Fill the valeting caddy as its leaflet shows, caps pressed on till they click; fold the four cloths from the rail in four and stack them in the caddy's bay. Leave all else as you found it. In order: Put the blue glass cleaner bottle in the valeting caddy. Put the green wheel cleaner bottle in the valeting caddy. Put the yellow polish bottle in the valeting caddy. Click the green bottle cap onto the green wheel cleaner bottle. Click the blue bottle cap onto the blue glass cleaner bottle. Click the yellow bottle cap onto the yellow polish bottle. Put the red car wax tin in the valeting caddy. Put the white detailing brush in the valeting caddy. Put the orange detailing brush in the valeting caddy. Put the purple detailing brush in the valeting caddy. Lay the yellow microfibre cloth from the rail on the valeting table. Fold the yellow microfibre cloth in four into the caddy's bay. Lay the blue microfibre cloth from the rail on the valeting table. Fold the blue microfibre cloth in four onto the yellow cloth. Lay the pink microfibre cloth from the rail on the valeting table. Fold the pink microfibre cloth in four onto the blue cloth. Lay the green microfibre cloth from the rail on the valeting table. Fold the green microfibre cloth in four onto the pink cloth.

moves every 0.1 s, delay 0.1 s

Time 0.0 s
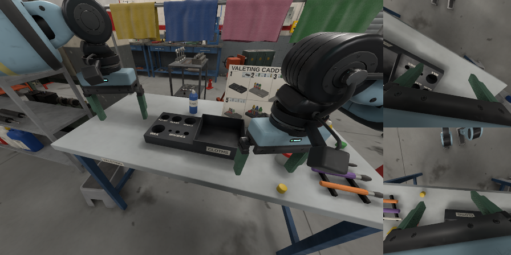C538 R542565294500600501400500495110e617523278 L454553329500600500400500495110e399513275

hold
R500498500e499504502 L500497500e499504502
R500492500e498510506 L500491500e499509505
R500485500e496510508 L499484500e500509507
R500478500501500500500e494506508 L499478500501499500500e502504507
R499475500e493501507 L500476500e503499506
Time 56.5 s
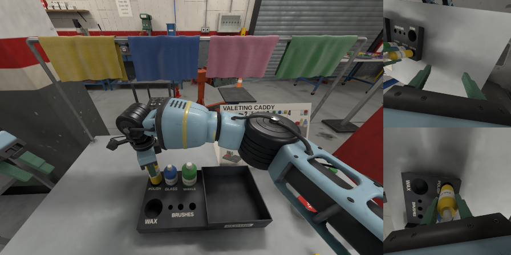C538 R466602319500600500461500592040e541548301 L398582302537593502407537496075e357547227

hold
R500501500
R499502499
R498504499
R498506499
R499508500
R500508500
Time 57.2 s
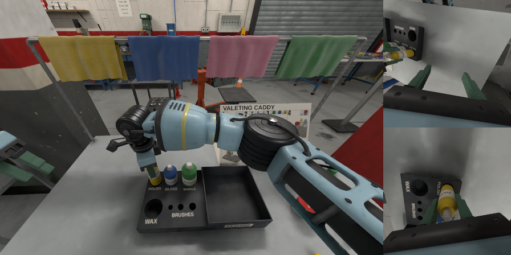C538 R465604319500600500461500592040e540549300 L398582302537593502407537496075e357547227

R500511500
R500514500
R500516500
R500515500
R501512499
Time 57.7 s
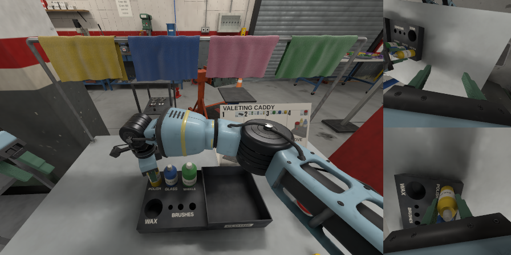C538 R465611319500600500461500592040e540553300 L398582302537593502407537496075e357547227

R500509499
R500504500
hold
hold
R500501500500500500518
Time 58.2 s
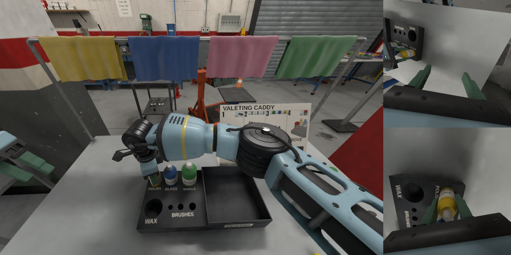C538 R465615319500600500461500592040e540555300 L398582302537593502407537496075e357547227

R500501500500500500522
R500500500
hold
R500498500
hold
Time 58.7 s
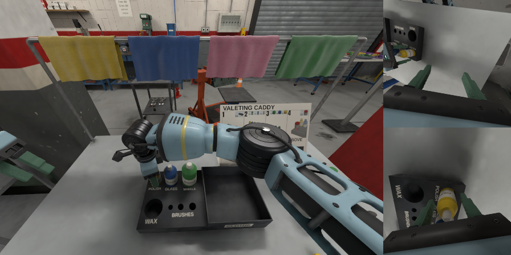C538 R465615319500600500461500592062e540555300 L398582302537593502407537496075e357547227

hold
hold
R500497500
R500493500
R500487500
R500481500
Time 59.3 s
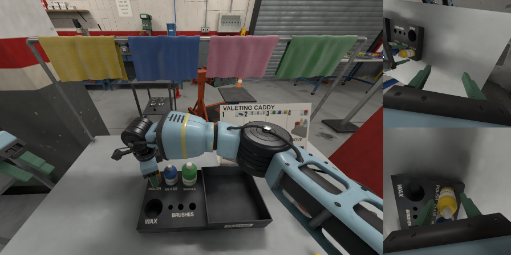C538 R465612319500600500461500592062e540554300 L398582302537593502407537496075e357547227

R500473501
R500467501
R500464500
R500464500
R505468501
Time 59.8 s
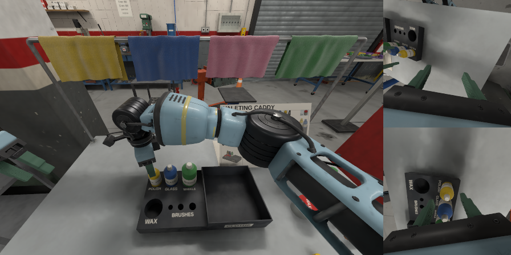C538 R465596319500600500461500592062e540546300 L398582302537593502407537496075e357547227

R513472501
R528482502
R541492503
R550499504
R553501504
